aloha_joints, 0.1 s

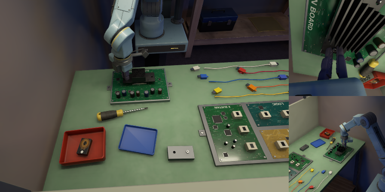R joints 8 33 -12 101 -5 55 13, 550 -145 51, 0 0 -100, 79 61 0, 9. Torso joints 464. Camera 1055 -79 570, -61 1 -79, 5 100 -3
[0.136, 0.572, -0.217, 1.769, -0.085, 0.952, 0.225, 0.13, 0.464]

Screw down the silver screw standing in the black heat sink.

[0.045, 0.589, -0.351, 1.765, 0.009, 0.968, 0.603, 0.00, 0.465]
